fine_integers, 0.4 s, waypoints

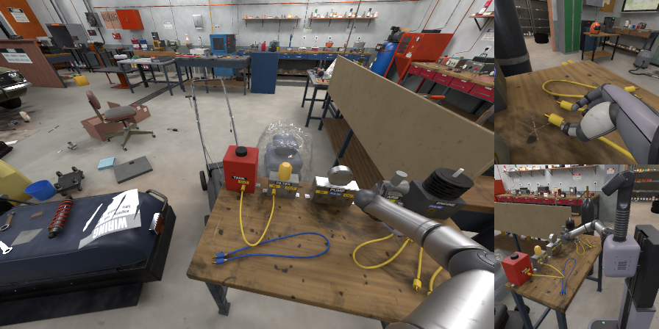R 324 -639 48, 16 -68 -71, -98 -21 -2, 14, tips 12 21 104, 12 59 105, 6 37 62, -8 34 55. Base. Camera 133 -22 614, 75 -17 -64, -22 -98 0
32446,-63937,4806,19752,-16043,8276,1450,1224,2067,10431,1229,5864,10536,569,3689,6218,-836,3376,5545,0,0,0

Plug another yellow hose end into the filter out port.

32913,-66019,1419,19648,-15973,8414,1430,1170,2012,10430,1219,5822,10529,561,3618,6140,-839,3381,5497,1,0,0
